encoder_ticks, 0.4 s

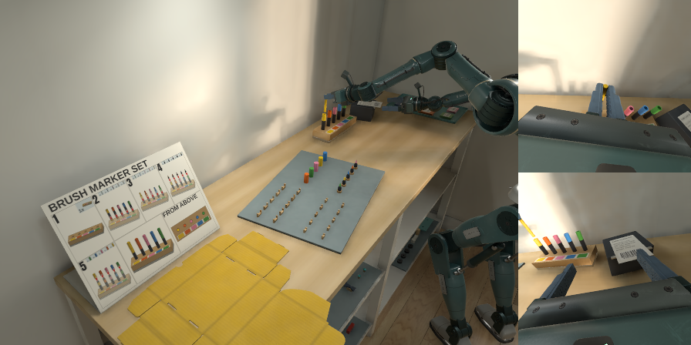R joints 79 -9 -114 47 -45 -16 -34, 654 210 108, 67 72 -18, 73 -68 0, 110. L joints 109 -5 121 93 -24 -50 70, 599 552 203, 86 36 -36, 39 -92 1, 9. Torso joints 352. Base. Camera -836 1264 795, 82 -23 -53, -27 -96 0
2952,1940,745,2579,1538,1864,1658,110,3287,1996,3426,3106,1769,1475,2845,9,352,0,0,2048

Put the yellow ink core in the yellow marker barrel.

2952,1940,745,2580,1538,1864,1658,110,3278,1998,3427,3109,1780,1468,2838,0,352,0,0,2048
